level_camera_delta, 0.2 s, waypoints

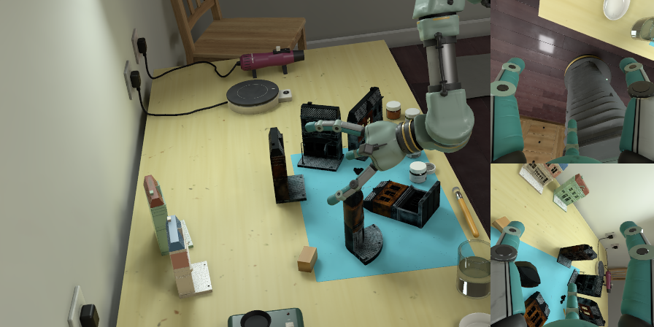R 79 759 1159, -84 43 34, 9 -50 86, 142, tips 0 -82 147, 71 41 146, -71 41 146. L 478 711 798, 0 100 0, -77 0 63, 142, tips 0 82 147, 71 -41 147, -71 -41 147. Camera 963, -6 54 84, 99 12 0

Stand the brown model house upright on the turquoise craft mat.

R521468491500500500500t500500500i500500500m500500500 L500500500500500500500
